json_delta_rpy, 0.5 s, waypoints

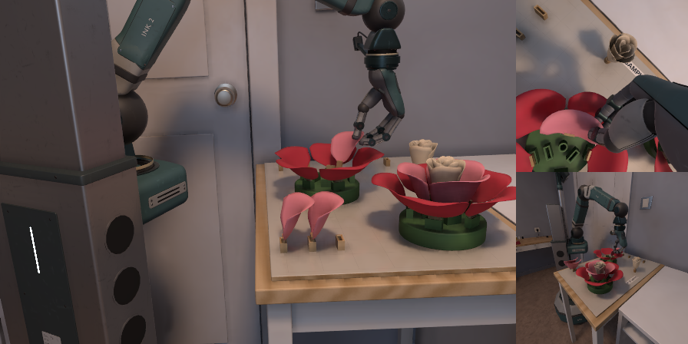R 300 -408 130, -26 54 -80, 34 -72 -60, 0, tips 15 39 123, 21 53 125, 4 53 125. Base. Camera -610 -664 329, 85 46 -27, 46 -88 -5

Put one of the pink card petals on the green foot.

{"arm": {"position": {"x": -2.9, "y": 4.1, "z": -16.2}, "thumb": {"thumb_x": 1.0, "thumb_y": 10.5, "thumb_z": -4.0}, "index": {"index_x": -0.5, "index_y": -5.9, "index_z": -2.0}, "middle": {"middle_x": 0.3, "middle_y": -3.0, "middle_z": -1.3}}, "base": {"forward": 0.0, "left": 0.0, "turn_left": -0.1}}
